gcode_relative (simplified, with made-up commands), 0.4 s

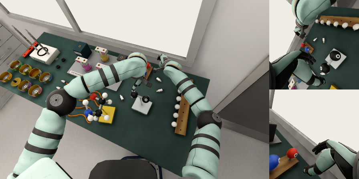R 706 -224 106, 29 32 -90, 95 -16 25, 51, tips 13 8 105, 18 71 106, 4 71 105. L 496 -89 215, -31 41 -86, -80 38 47, 53, tips 13 -7 105, 18 -72 105, 4 -72 105. Base. Camera 148 -155 850, 46 10 -88, -2 -99 -13

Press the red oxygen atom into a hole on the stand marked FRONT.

T1 G91 G1 X23.2 Y50.9 Z-10.2 A-3.1 B-1.7 C3.6 S50.9
T2 G91 G1 X6.7 Y-0.8 Z-33.4 A1.1 B2.1 C-1.9 S53.3
